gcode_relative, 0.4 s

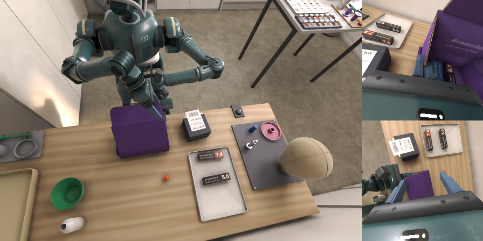R 551 72 286, 29 43 -86, 95 -1 31, 86. L 551 98 124, 92 2 -40, 3 -100 1, 2. Base. Camera 883 52 853, -42 16 -89, 18 98 9

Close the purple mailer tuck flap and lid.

T1 G91 G1 X-1.5 Y-0.1 Z-49.1 A0.2 B5.5 C-0.1 S85.3
T2 G91 G1 X0.0 Y0.0 Z0.0 A0.0 B0.0 C0.0 S0.0
